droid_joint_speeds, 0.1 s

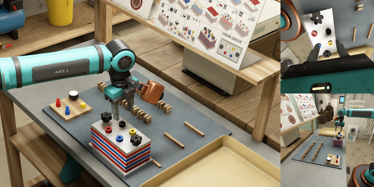R joints 20 -8 100 0 83 72, 562 -180 199, 8 -4 -100, 100 -3 9, 54. Base. Camera -331 -1087 1146, 60 56 -56, 71 -71 5

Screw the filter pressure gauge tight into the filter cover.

[-0.22, -0.03, 0.06, 0.03, -0.06, -1.28, 0.51, 0.000, 0.000, 0.00]
